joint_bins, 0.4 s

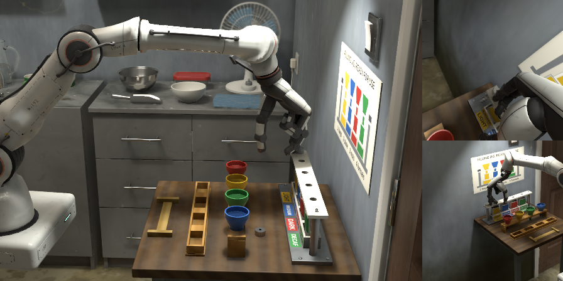R joints -11 34 60 -10 74 -47, 745 185 159, -17 -12 -98, 80 56 -21, 68, tips 21 30 177, 24 137 180, 6 102 178, -14 61 80, -31 60 72. Torso joints 375. Base. Camera 755 -1206 694, -12 93 -35, 99 13 1

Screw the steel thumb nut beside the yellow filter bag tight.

126 129 126 127 128 130 137 128 128 128 136 131 127 128 128 128 128 128 128 128 128 128 128 128 128 128
